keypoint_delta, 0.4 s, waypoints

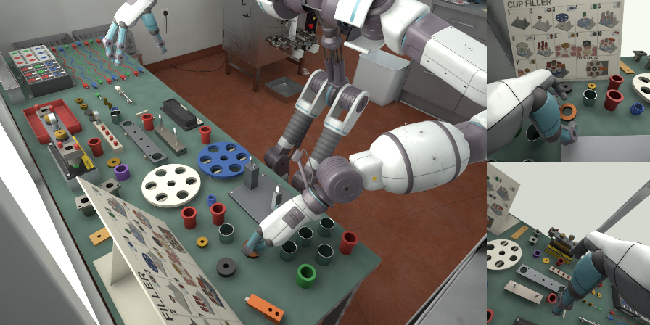R -291 404 920, 0 100 0, -78 0 -62, 119, tips 21 -14 152, 30 130 154, 6 130 155. L 55 671 474, -38 89 27, 59 0 81, 38, tips 22 -18 144, 22 -98 145, 9 -54 93. Base. Camera 710, 2 67 75, 100 -3 0

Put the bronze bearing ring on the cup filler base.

R499501499501499501501500501t500500500 L494527491502499505497499498t500500500i500500500m500500500 B500500500
